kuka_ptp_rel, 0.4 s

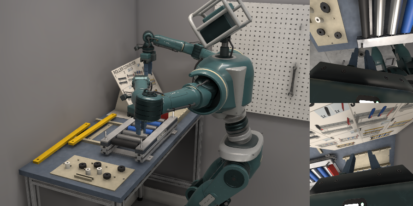R joints 91 48 -74 75 -95 106 27, 540 -342 1020, 0 -1 -100, -2 -100 1, 38. L joints 111 75 -107 140 -85 88 43, 294 264 949, 0 0 -100, -35 -94 0, 19. Torso joints 364. Base. Camera -318 1537 1586, 37 -86 -34, -92 -40 1

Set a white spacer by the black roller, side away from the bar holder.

L: PTP_REL {A1 -0.58, A2 -0.25, A3 -0.27, A4 0.23, A5 -0.71, A6 -0.52, A7 0.48}
L: GRIP(0.4)
